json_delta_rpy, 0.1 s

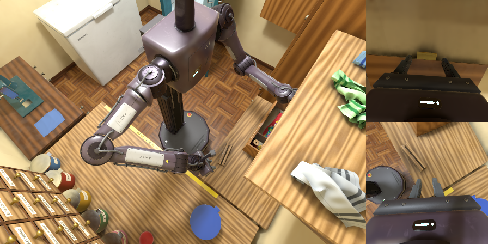R 417 -257 981, 37 41 -83, 89 -42 18, 29. L 771 165 1217, 100 2 -5, 2 -100 0, 80. Base. Camera 432 -456 1879, -29 30 -91, 78 63 -4

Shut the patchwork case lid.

{"left": {"position": {"x": 2.0, "y": -0.2, "z": 0.2}}}
